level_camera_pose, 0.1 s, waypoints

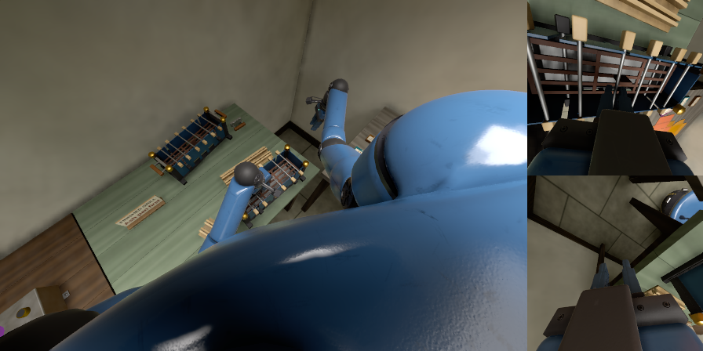R 263 717 635, -21 98 0, 1 0 -100, 27. L 5 681 283, 25 94 23, 68 -34 65, 14. Base. Camera 810, 0 90 43, 100 0 0
R566679409479598500501500400027 L501670321525594523568466565014 B500500500

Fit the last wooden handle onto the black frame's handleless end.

R566680409 L501668321525594523568466565050 B500501500
